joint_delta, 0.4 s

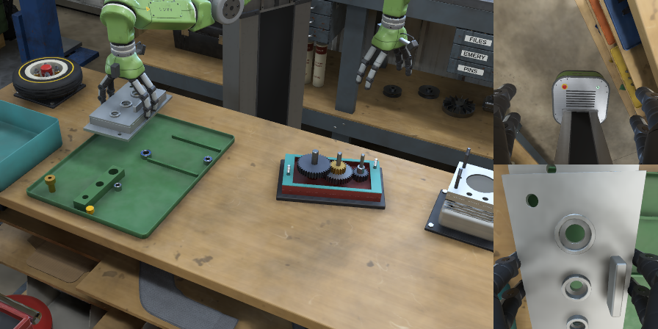R joints 82 -18 71 54 130 135 12, 136 -605 114, 0 -1 -100, 82 58 0, 109, tips 18 -62 147, 18 63 147, -18 63 147, -18 -62 147. L joints -26 -39 84 63 126 139 -117, 386 45 135, 0 0 -100, 0 -100 0, 126, tips 18 74 147, 18 -74 147, -18 -74 147, -18 74 147. Torso joints 780. Base. Camera 1491 -1130 984, -67 44 -60, 54 84 2

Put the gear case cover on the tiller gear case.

R390465581481457560405485t500538499i500443495m500443495r500556495 L500503488504506492506500 T505 B500500500
